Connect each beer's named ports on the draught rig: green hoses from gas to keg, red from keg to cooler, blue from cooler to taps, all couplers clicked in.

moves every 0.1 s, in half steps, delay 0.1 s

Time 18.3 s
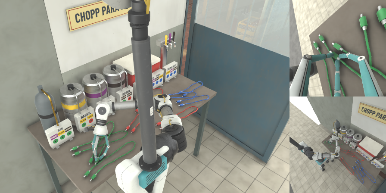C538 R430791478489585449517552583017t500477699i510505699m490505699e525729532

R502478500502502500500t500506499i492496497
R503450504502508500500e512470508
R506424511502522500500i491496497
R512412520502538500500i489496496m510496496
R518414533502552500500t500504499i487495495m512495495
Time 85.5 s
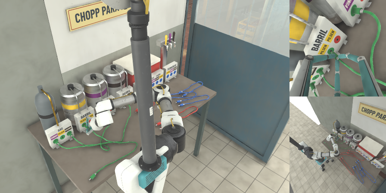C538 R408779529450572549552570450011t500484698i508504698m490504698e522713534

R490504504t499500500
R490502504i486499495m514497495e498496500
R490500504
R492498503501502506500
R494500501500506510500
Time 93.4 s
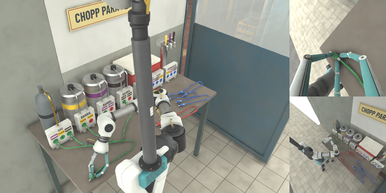C538 R430790450474586455542552575023t500476700i514506699m486506699e520721533

Rt500501500i495499500m501502500
Rt500504499i496499499m505500499
Rt500509498i491497497m510497497
hold
Rt500508498i492496497m509496497
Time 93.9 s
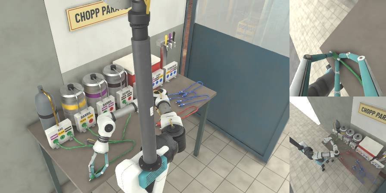C538 R430791450474586455542552575020t500476699i511505700m488505699e520721533

Ri492496497m509496497
hold
hold
hold
R500476500502504498500
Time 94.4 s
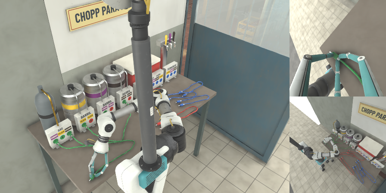C538 R430791450474585455542552574018t500478699i510505699m489506699e520721533

R496446503502510498500
R489414508502526500500t500505499i492497497e512446508
R482400515500542500500i489497496m510496496e518436509
R474408525500556500500t500503499i487496495m512495495
R465428534498566500500t500504499i486496495m513495495
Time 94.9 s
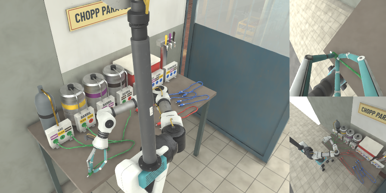C538 R428780452470586459551551569014t500482698i510504699m490505699e521714534

R457454542498570502500m513495495
R453476545499572504500t500504499
R449490545499574504500m514495495
R447498546499574504500i486497495m514496495e473478497
R445500546499574504500
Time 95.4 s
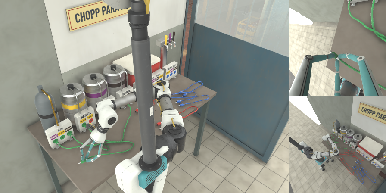C538 R418771462453585477576553538013t500483698i509504699m490505699e521706534

R445502546501574504500
R445500546501574504500i486498495
R443500546501574504500m514496495
R443500544501574506500e424494481
R443500544501574506500i486498495m513497495e416494474
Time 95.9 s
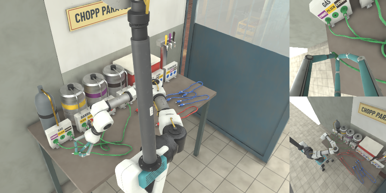C538 R407771474445584503583555495013t500483698i509504699m490505699e510703532

R444500542503570504500i486499495
R448500541503566504500t500502500m514497495
R450504539503558506500i486498495
R452512539505548507500
R452520541508536509500
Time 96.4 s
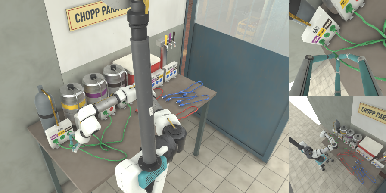C538 R396771485451582530570558458013t500483698i509505699m490506699e493703527

R451528543510526510500i485498495
R451532543510520512500t500501500
R453536543513514514500i485499495e480522489
R459532535510510512500
R466526528510508510500m514497495
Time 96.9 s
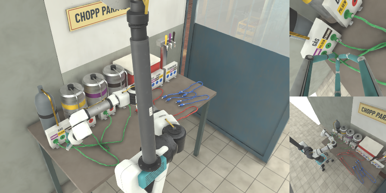C538 R386776495452576544556565449013t500483698i509505699m490506699e485707523

R479516518
Ri486498495m515497495
hold
hold
Rm515498495
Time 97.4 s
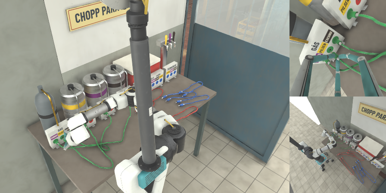C538 R381780500451572549551569450013t500483698i509505699m490506699e483709522

hold
hold
R497498507
R494500513m514497495
R493502515
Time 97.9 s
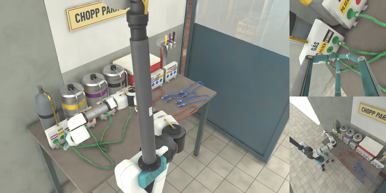C538 R381780500451572549552569450013t500483698i509505699m490507699e483709522

R492504510
R491504506
R490502504
R491500506
R491498506
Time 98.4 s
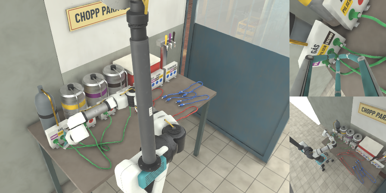C538 R380781503451572549552569450013t500483698i509505699m490507699e483710522

R489494506494504499500
R487490506488508500500
R487490504488508500500
R490494504t500499500
Rt500503498i488491495m511490495
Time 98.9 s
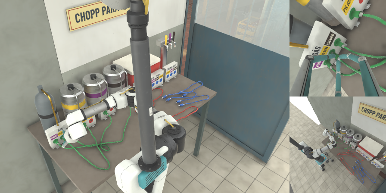C538 R378780504452575547550567445014t500484698i509508699m491509699e483710522

hold
Rt500503499i488491495
Rm511492496
Ri487493495m512492495
R495498505507500507500t500505498i482490493m517490493
R493500509515500516500t500506498m518490493
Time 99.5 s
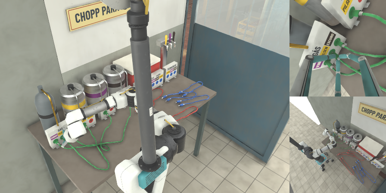C538 R378780503453575546550566444012t500486697i510506699m490507698e483710522

R492502512522500523500
R490502512527502526500i481490492e498510498
R488498512525502526500t500503500i481491493e495510497
R484494515522502523500t500502500
R481492520517500517500t500501500i481490492
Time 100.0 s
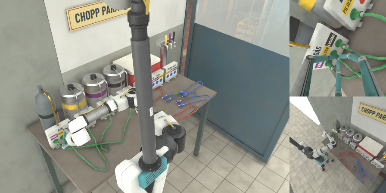C538 R377780504444563554541578452010t500490696i510507699m491509698e483712521

R478490524t500502499i482487492m516487493
R478490524t500504499i480485492m518485493
hold
hold
Rm518484492
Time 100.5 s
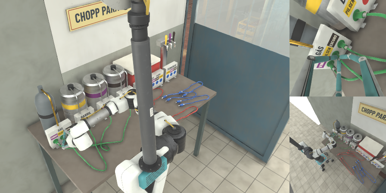C538 R376779505440556558537583458009t500493695i509509698m492510698e482713521

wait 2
R493496509
R504500497503502504500
R508500490500502502500t500497501i487489495m511488495
R512500488495502497500t500490503i501498499m499497499
R508496490488500490500t500487504i510506501m490505501
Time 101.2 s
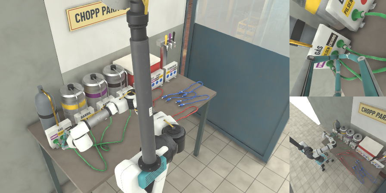C538 R377780504441556558536583457009t500489696i509505699m490506699e482713521

R505494493483500483500t500488503i511508501m489507501
R500492498480500479500t500494501i510506501m489507501
R498492498480500477500i504502501m493505501
R499480496480500479500e502476502
R503464493483498485500i499500500
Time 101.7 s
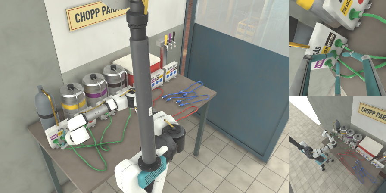C538 R378780504449569551546572448036t500476700i521512700m478513700e483711522

R510442490488496490500m498501500
R520430488492492491500m502498500
R532434495492480489500m503498500
R541446503489468484500
R555462511486452478500
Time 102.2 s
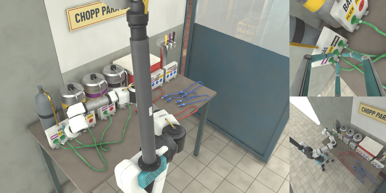C538 R382770502452577542555563446035t500476700i520512700m479512700e486704523

R565468521485442474500
R575476536490430475500
R586478552493424481500
R595484571496420489500
R602488584499418494500
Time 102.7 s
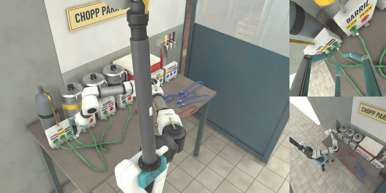C538 R396765507453587514583549472035t500476700i520512700m479512700e508702532

R603490590502416500500
R601492592502416502500
R601492592502416502500
R601494592500416502500e583520496
R599492591500416502500
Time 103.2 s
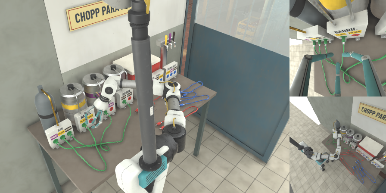C538 R417763524454588487585548522035t500476700i520512700m479512700e537708535

R597492591500416502500
R594490587502418502500
R592492584502420502500
R584496573500426502500
R576500564498434502500
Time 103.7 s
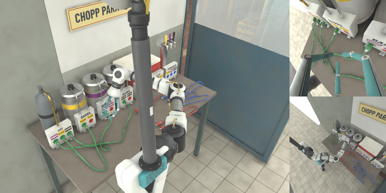C538 R438762541468588464559548565035t500476700i520512700m479512700e544710534

R566506554496446503500
R556508543496456503500
R544510533498464502500
R532508523498474500500
R520504513500484500500
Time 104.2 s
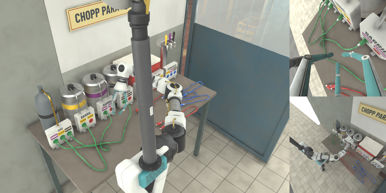C538 R451763550480586453532551579035t500476700i520512700m479512700e540711535

hold
hold
hold
hold
B500497500
B500489500
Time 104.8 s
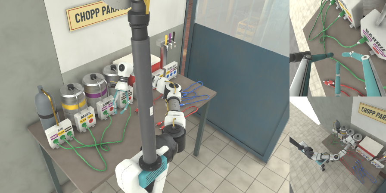C538 R453764552483586452529551581035t500476700i520512700m479512700e538711535

B500477500
B500465500
B500454500
B500446499
B500441499
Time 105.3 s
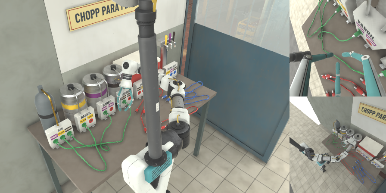C538 R462764560483586452529551581035t500476700i520512700m479512700e548711544

B500438499
B499438500
B499440500
B500444500
B500449499
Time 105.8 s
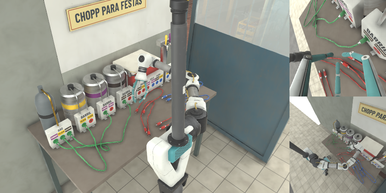C538 R486764584482586452529552581035t500476700i520512700m479512700e571711567

B500458499
B500468499
B500480500
B500491500
hold
